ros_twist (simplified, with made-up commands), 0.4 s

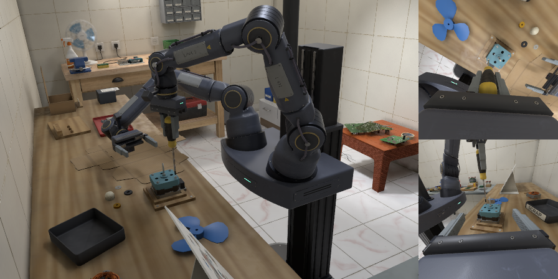R 468 -207 131, -26 96 -7, 97 26 0, 110. L 407 -23 239, 0 0 -100, 46 -89 0, 29. Base. Camera 727 977 640, -38 -84 -38, -90 43 -5

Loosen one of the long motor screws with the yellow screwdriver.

right_twist: {linear: {x: 0.000, y: 0.000, z: 0.000}, angular: {x: 0.00, y: 0.00, z: 0.00}}
right_gripper: {position: 0.110}
left_twist: {linear: {x: 0.003, y: -0.005, z: -0.001}, angular: {x: -0.01, y: -0.01, z: -2.25}}
left_gripper: {position: 0.000}
cmd_vel: {linear: {x: 0.000, y: 0.000}, angular: {z: 0.000}}
